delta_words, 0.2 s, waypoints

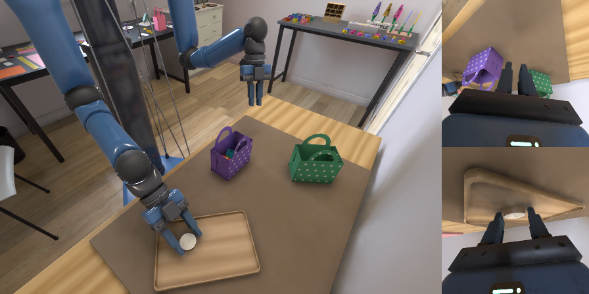R -72 521 209, 54 71 -46, 65 0 76, 48. L 127 391 636, 7 91 -40, 99 0 16, 16. Base. Camera 552, 1 69 72, 100 -2 0

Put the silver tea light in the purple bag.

R right 0 tipaway 0 close 6 L right 0 B500500500
